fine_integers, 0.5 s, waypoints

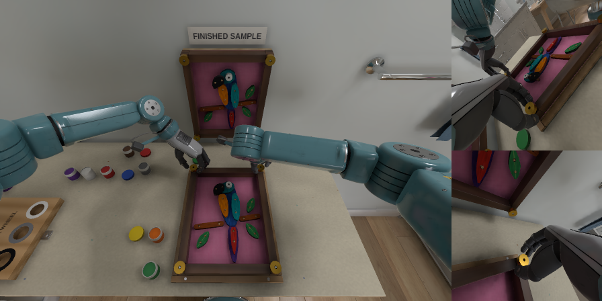R 527 -114 65, 0 0 -100, 68 -73 0, 30, tips 15 24 124, 24 69 125, 7 70 126. L 525 107 64, 0 1 -100, 21 98 1, 29, tips 15 -25 124, 24 -69 125, 6 -69 125. Base. Head 0 49. Camera 165 0 554, 66 0 -75, 0 -100 0
52675,-11389,6458,29215,11511,15,3045,1477,2385,12432,2392,6874,12511,670,6986,12585,52521,10686,6414,-3317,-31206,-106,2904,1521,-2489,12421,2417,-6882,12512,637,-6904,12496,0,0,0,-1,8486

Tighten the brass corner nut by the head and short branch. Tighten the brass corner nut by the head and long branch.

52490,-11375,6424,23257,21136,66,3047,1495,2345,12436,2386,6862,12508,667,6994,12581,52400,10645,6448,8124,-30361,-32,2950,1548,-2485,12420,2415,-6898,12510,665,-6936,12493,-24,0,0,-12,8489
